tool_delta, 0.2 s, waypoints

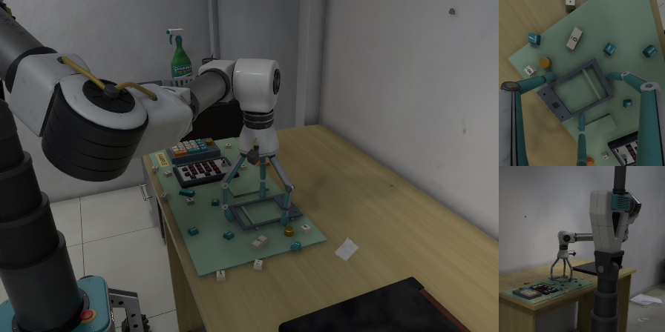R 12 506 748, 0 100 -1, -78 0 62, 118, tips 0 -65 200, 57 33 199, -56 33 200. Base. Camera 528, -1 47 88, 100 2 0

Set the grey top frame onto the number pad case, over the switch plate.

R499500500500500500501t500500500i500500500m501500500 B500499500
